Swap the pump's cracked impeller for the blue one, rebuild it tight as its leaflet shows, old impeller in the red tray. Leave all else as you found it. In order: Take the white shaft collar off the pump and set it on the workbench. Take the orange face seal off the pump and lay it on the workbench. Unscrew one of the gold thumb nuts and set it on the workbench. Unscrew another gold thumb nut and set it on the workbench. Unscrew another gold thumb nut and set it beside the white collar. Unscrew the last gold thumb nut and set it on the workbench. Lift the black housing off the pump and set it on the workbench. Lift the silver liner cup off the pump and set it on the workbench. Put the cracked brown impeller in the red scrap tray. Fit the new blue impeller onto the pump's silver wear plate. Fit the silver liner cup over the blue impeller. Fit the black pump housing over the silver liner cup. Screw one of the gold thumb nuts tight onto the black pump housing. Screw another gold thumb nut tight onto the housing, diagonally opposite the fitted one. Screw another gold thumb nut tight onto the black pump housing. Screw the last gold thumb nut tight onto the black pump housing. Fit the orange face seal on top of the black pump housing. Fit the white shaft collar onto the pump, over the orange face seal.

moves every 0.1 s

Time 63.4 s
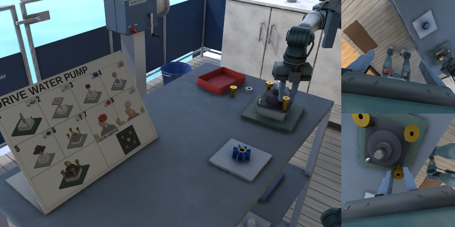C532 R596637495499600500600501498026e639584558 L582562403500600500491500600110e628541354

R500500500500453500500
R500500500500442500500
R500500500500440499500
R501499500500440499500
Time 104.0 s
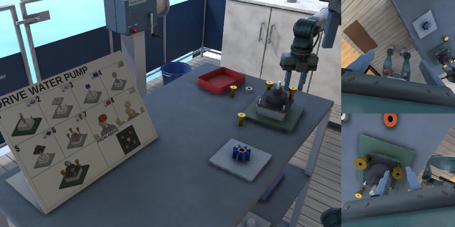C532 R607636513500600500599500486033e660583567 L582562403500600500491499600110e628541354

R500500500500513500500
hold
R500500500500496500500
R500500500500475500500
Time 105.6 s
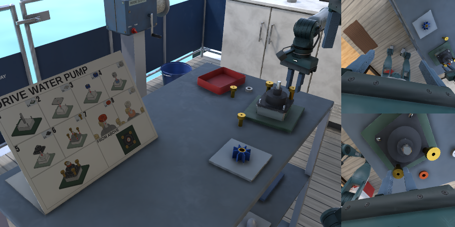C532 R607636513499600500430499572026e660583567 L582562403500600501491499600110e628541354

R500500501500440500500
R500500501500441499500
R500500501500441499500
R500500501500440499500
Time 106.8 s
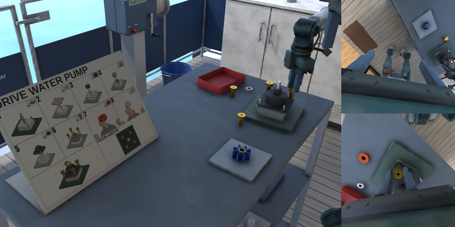C532 R607636513499600499530500405026e661582567 L582562403500600501491499600110e628541354

hold
R500500500500498500500
hold
hold
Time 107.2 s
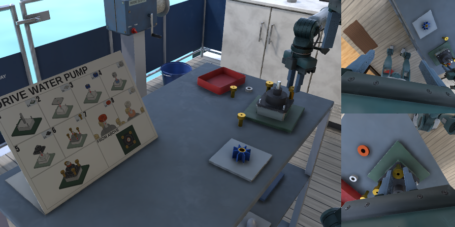C532 R607636513499600499540500408026e660582567 L582562403500600501491499600110e628541354

R500500500501525500512
R500500500501550500500
R500500500500559500500
R500500500500560501500
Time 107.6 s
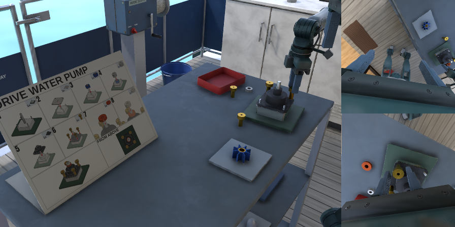C532 R607636513500600500483500402038e660583567 L582562403500600501491499600110e628541354

R500500500500560501500
R500500500500560500500
R500500500500559500500
R500500500500559500500
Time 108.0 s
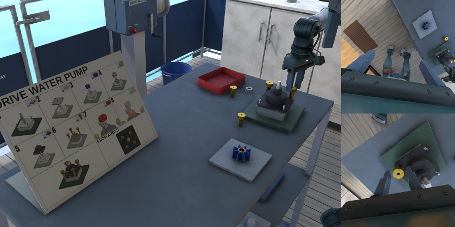C532 R607636513499600500412499452038e660583567 L582562403500600500491499600110e628541354

R500500500500559500500e499497501
R500500500500560500500
R499500500501560501500
R500501500501559500500
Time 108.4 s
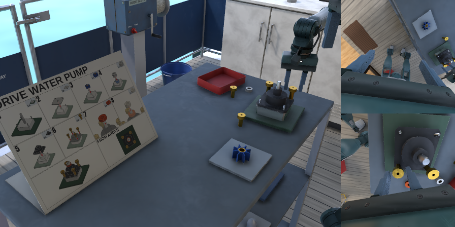C532 R607636513499600500408499539038e660582567 L582562403500600500491500600110e628541354

R500500500500559500500
R500500500500560501500
R500500500501560501500
R500500500500560500500
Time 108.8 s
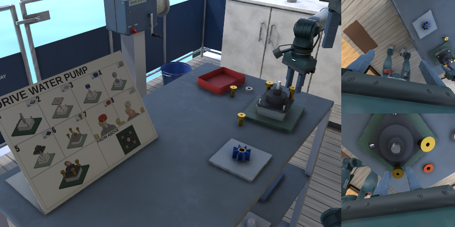C532 R607636513499600501473499596038e660583567 L582562403500600500491500600110e628541354

R500500500500559500500
R500500500501559500500
R500500500501560500500
R500500500500560501500
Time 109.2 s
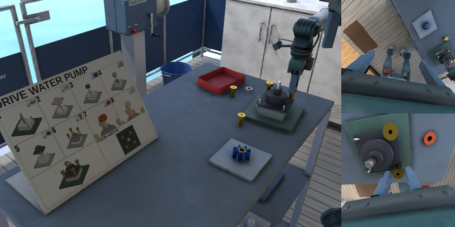C532 R607636513500600500558500582038e660583567 L582562403500600500491500600110e628541354

R500500500500560501500
R500500500500560500500e499496501
R500501500500560500500
R500500500501555500478
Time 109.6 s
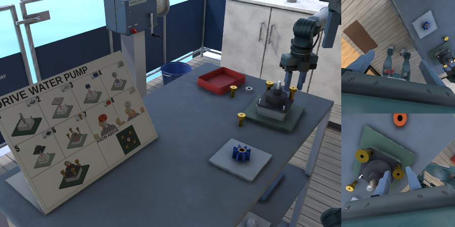C532 R607636513500600500600500505038e660582567 L582562403500600500491500600110e628541354

R501501500500534500500
R500500500500513500500
hold
R500500500500496500500
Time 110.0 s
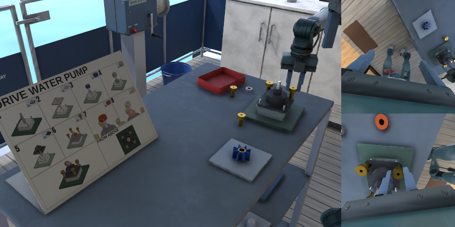C532 R607636513500600500597500474026e660582567 L582562403500600500491499600110e628541354

R500500500500474500500
R500500500500452500500
R500500500500442500500
R500500500500441499500
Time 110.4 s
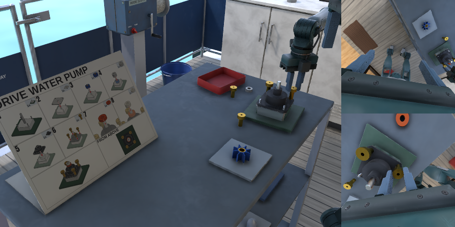C532 R607636513499600500595500532026e660583567 L582562403500600501491499600110e628541354

R500500500500440499500
R500500501500440499500
R500500501500440499500
R500500501500441499500
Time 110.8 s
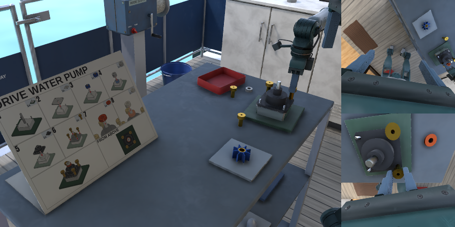C532 R607636513499600500534500594026e660583567 L582562403500600501491499600110e628541354

R500500501500441499500
R500500501500440500500
R500500501500440500500
R500500501500440499500
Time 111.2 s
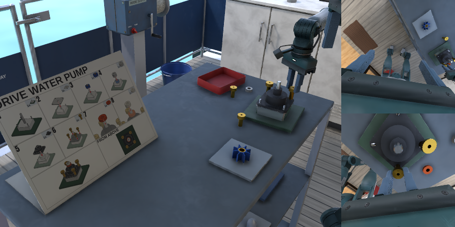C532 R607636513499600500448499585026e660583567 L582562403500600501491499600110e628541354

R500500501500440499500
R500500501500440499500e500496501
R500500501500441499500
R500500501500441499500
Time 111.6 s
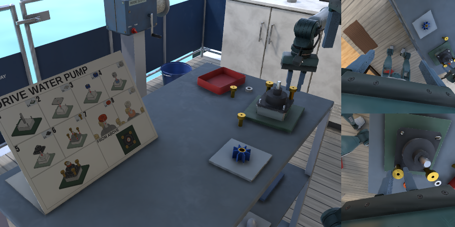C532 R607636513499600500401499512026e660582567 L582561403500600501491499600110e628540354

R500500501500441499500
R500500501500441499500
R500500501500440499500
R500500501500440499500
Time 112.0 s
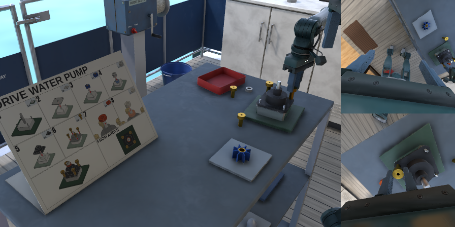C532 R607636513499600500429499430026e661582567 L582562403500600501491499600110e628540354

R500500501500441499500
R500500501501440499500
R500500501501440499500
R500500501500444500500
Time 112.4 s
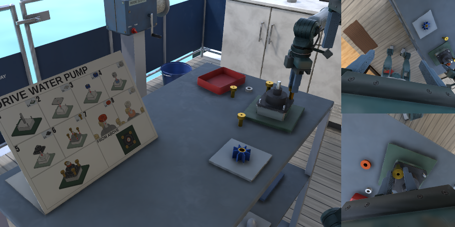C532 R607636513500600499510500401026e660583567 L582562403500600501491499600110e628540354

R500500501500466500500
R500500501500488500500
hold
hold
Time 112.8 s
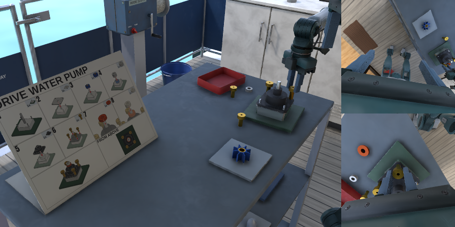C532 R607636513499600499540500408026e661583567 L582562403500600501491499600110e628540354

R500500500501525500512
R500500500501550500500
R500500501500559500500
R500500500500560500500
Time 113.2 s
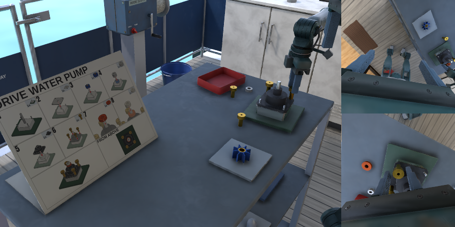C532 R607636513500600500483500402038e660583567 L582562403500600500491500600110e627540354

R500500500500560500500
R500500500500560501500
R500500500501560501500
R500500500500559500500
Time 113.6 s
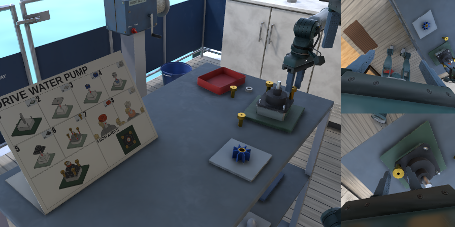C532 R607636513499600500412499452038e660583567 L582562403500600500491500600110e627540354

R500500499500559500500
R500500500500560500500
R500500500500560501500
R500500500501560501500
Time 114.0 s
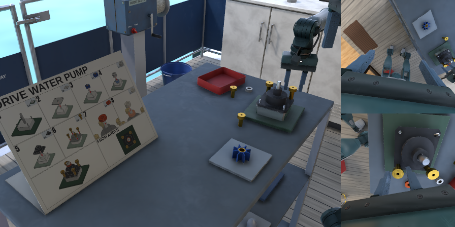C532 R607636513499600500408499539038e660584567 L582562403500600500491500600110e628540354

R500500500501560500500
R500500500500559500500
R500500500500559501500e500496501
R500500500500560501500
